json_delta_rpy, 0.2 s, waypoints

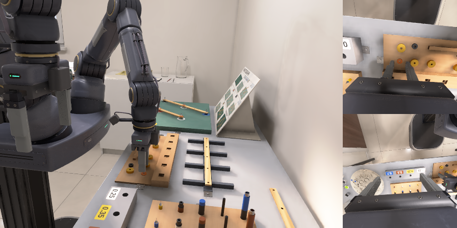R 268 -421 255, 0 0 -100, 0 100 0, 110. L 377 -140 39, 0 0 -100, -2 100 0, 31. Base. Camera 538 -801 430, -12 94 -31, 99 13 4

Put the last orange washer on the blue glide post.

{"right": {"position": {"x": 0.1, "y": 0.7, "z": 0.2}, "rotation": {"roll": -0.1, "pitch": -0.1, "yaw": 0.0}}, "left": {"position": {"x": 0.5, "y": -0.6, "z": -21.2}, "rotation": {"roll": -0.1, "pitch": -0.3, "yaw": 0.2}}, "base": {"forward": 0.2, "left": -0.4, "turn_left": 0.0}}
